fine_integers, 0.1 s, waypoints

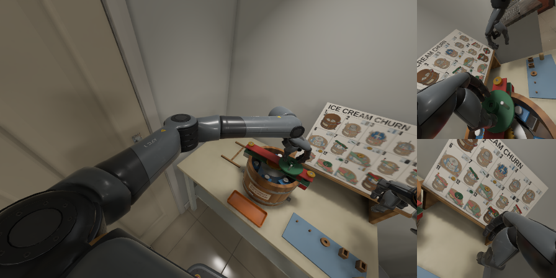R 539 -414 263, -1 -1 -100, 92 -40 0, 36, tips 17 20 123, 26 73 124, 6 73 124, -13 41 67. L 626 -152 271, -1 -3 -100, -31 95 -2, 39, tips 17 -17 124, 26 -73 125, 6 -73 125, -13 -41 66. Base. Camera 127 32 741, 68 29 -67, 39 -92 0
53890,-41362,26306,26299,17154,-128,3598,1680,2045,12307,2591,7287,12408,560,7299,12447,-1314,4060,6656,62614,-15160,27108,4840,-30935,410,3899,1711,-1736,12372,2590,-7299,12467,560,-7273,12454,-1315,-4058,6611,0,0,0

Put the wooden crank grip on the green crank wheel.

53926,-41349,26334,26295,17148,-125,3617,1624,2023,12319,2542,7276,12405,560,7297,12443,-1324,4070,6608,62330,-9772,28513,6856,-30593,414,3610,1719,-2065,12326,2555,-7323,12465,560,-7253,12448,-1337,-4086,6617,0,0,-3
